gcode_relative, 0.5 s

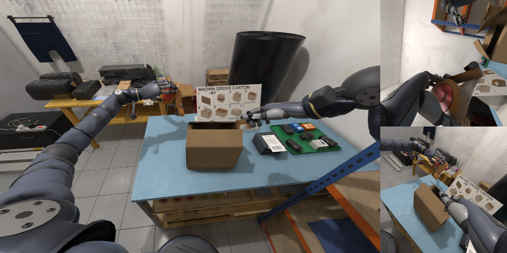R 455 -102 1108, -17 16 -97, 75 66 -2, 0, tips 64 96 80, 23 81 105, 5 85 111, -13 79 106, -31 69 91. L 667 309 1062, 76 -41 -50, -1 76 -65, 96, tips 15 11 123, 21 -106 124, 4 -106 126, -12 -103 122, -28 -100 105. Base. Head 17 43. Camera 130 25 1396, 70 22 -68, 30 -96 0

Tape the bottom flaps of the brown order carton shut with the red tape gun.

T1 G91 G1 X9.3 Y19.1 Z10.4 A0.9 B-3.7 C5.9 S0.0
T2 G91 G1 X-26.7 Y-5.6 Z38.7 A2.8 B-12.2 C-11.1 S86.5
